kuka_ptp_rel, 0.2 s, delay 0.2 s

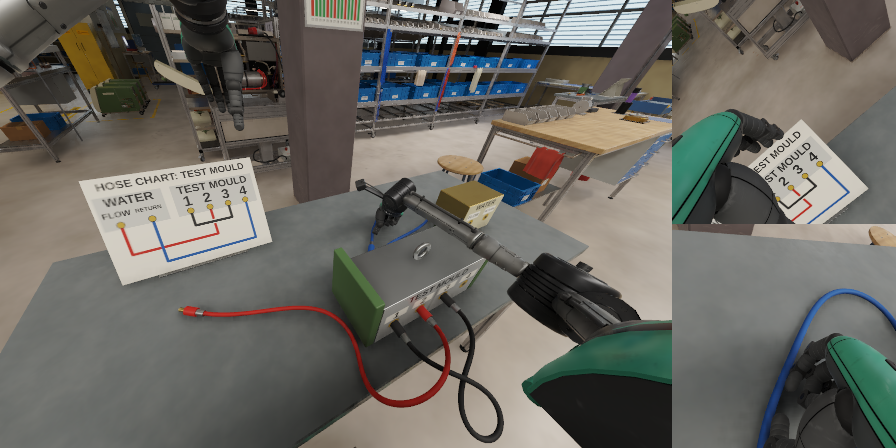R joints 52 49 -43 79 36 -70 67, 625 -375 841, 6 18 -98, 74 -66 -8, 12, tips 17 27 107, 17 66 107, 7 43 74, -10 41 65, -21 39 60. L joints 109 4 -62 59 55 -97 47, 612 -20 1210, 0 0 -100, -100 0 0, 96, tips 15 12 123, 21 -106 124, 4 -106 125, -13 -107 122, -28 -104 102. Torso joints 249. Base. Camera 136 -31 1313, 73 -29 -62, -34 -94 4

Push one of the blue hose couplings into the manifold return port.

R: PTP_REL {A1 3.48, A2 -5.47, A3 -0.93, A4 -6.41, A5 -2.69, A6 -1.38, A7 2.02}
R: SET_thumb({thumb_x 1.3, thumb_y 0.6, thumb_z -0.5})
L: PTP_REL {A1 0.00, A2 -0.02, A3 -0.01, A4 -0.06, A5 0.00, A6 0.03, A7 -0.03}
